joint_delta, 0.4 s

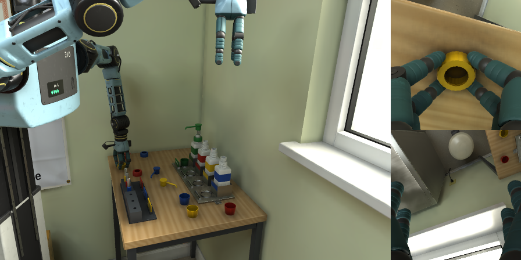R joints 123 -6 -133 16 -38 111 109, 576 -114 601, 0 0 -100, 0 100 0, 112, tips 19 -66 131, 19 66 131, -19 66 131, -19 -66 131. L joints 55 93 -137 98 -126 11 162, 111 509 18, 0 0 -100, -61 79 0, 22, tips 19 20 130, 19 -19 130, -19 -19 130, -19 20 130. Torso joints 873. Base. Camera 553 -787 642, -6 95 -31, 100 7 4

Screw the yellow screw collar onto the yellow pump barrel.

R506507503518500493506500 L468537568534560536423485t500489497i500517494m500517494r500483494 T501 B500500500
